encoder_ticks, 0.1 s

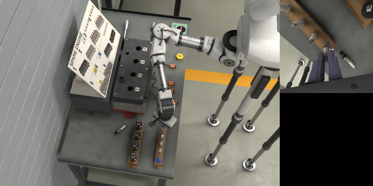R joints 10 99 -99 119 94 -77 49, 521 323 98, 1 1 -100, 87 -50 0, 9. Torso joints 643. Base. Camera 530 1017 1681, 8 -48 -87, -99 -16 0
2157,3180,922,3403,3112,1171,2600,9,643,0,0,2048

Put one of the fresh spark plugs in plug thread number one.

2172,3221,987,3403,3180,1133,2585,0,642,0,0,2048
